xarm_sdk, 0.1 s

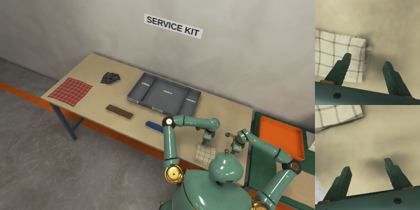R 495 -96 98, 0 0 -100, 100 1 0, 62. L 497 109 99, 0 1 -100, 100 0 0, 60. Base. Camera -253 269 1287, 59 18 -78, 37 -93 7
right.set_servo_cartesian([495.1, -95.8, 97.8, -179.9, 0.2, 90.6])
right.set_gripper_position(476)
left.set_servo_cartesian([496.6, 109.2, 99.1, 179.8, -0.6, 90.0])
left.set_gripper_position(462)
base.move(0.0, 0.0, 0.0)

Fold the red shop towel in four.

right.set_servo_cartesian([495.2, -95.4, 97.7, -179.8, 0.3, 90.6])
left.set_servo_cartesian([496.7, 109.5, 98.9, 179.9, -0.5, 90.0])
base.move(0.0, 12.5, 0.0)
